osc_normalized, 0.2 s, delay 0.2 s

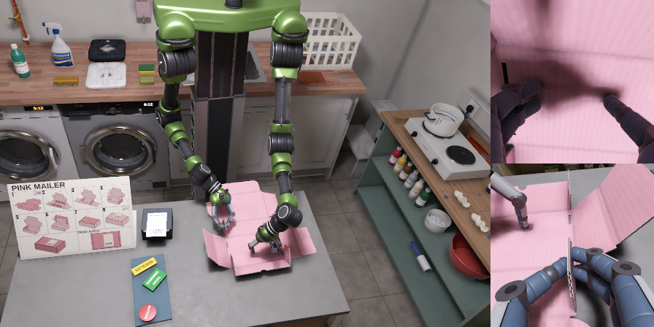R 474 -108 57, 84 -4 -54, -4 -100 0, 0, tips 0 -9 144, 12 5 146, -12 5 146. L 602 27 20, -4 1 -100, -4 -100 -1, 70, tips 0 44 146, 12 -43 146, -12 -42 147. Base. Camera 1364 -410 1354, -66 27 -70, 28 95 9

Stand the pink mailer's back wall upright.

[0.053, -0.004, 0.006, 0.006, 0.221, -0.007, 0.99, 0.000, 0.000, 0.000, 0.000, 0.000, 0.000, 0.000, 0.000, 0.000, 0.000, 0.000, 0.000, 0.000, 0.000, 0.000, -0.16, 0.000, 0.000, 0.000, 0.000, 0.000, 0.000, 0.000, 0.000, 0.000, 0.000, 0.000, 0.000]
